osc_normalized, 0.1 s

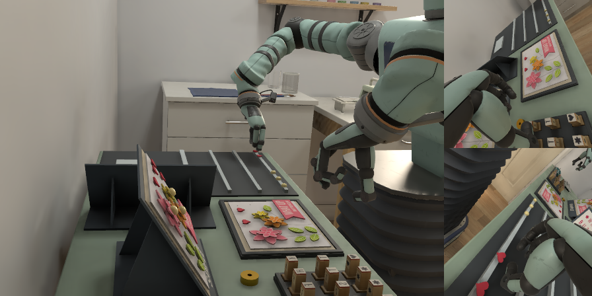R 367 -241 832, 0 0 -100, 0 100 0, 12, tips 14 22 90, 15 57 92, 5 37 63. L 398 359 935, 0 0 -100, -47 88 0, 25, tips 13 -13 91, 13 -65 92, 6 -36 63. Base. Camera 658 920 1152, -17 -95 -26, -99 16 5

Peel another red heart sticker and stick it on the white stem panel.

[-0.013, 0.002, -0.038, 0.000, 0.000, 0.000, 0.69, 0.000, 0.000, 0.000, 0.000, 0.000, 0.000, 0.000, 0.000, 0.000, 0.000, 0.000, 0.000, 0.000, 0.000, 0.000, 0.37, 0.000, 0.000, 0.000, 0.000, 0.000, 0.000, 0.000, 0.000, 0.000, 0.000, 0.000, 0.000]
